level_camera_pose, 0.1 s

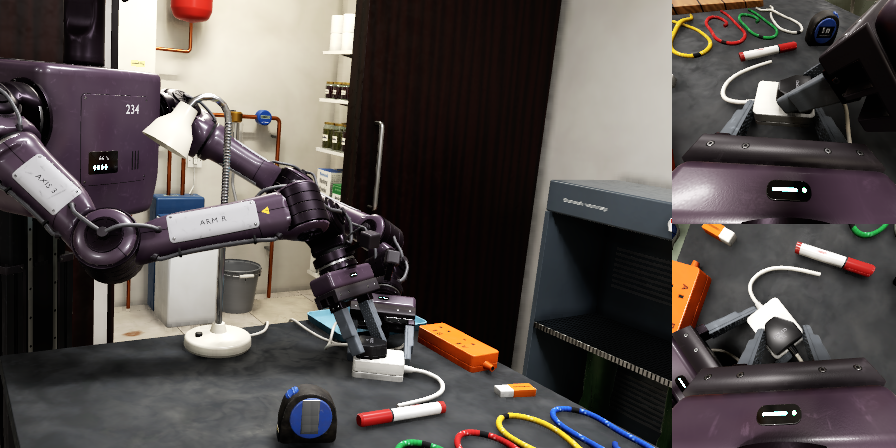R 80 381 1000, 43 83 -34, -62 0 -79, 51. L 102 407 1020, -8 45 -89, -100 -1 8, 80. Camera 429, 2 19 98, 100 -8 0
R520595500543583466438500421051 L525602505492545411400499508080

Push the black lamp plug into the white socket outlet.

R520595500543584466438500421042 L525602505492545411400499509070
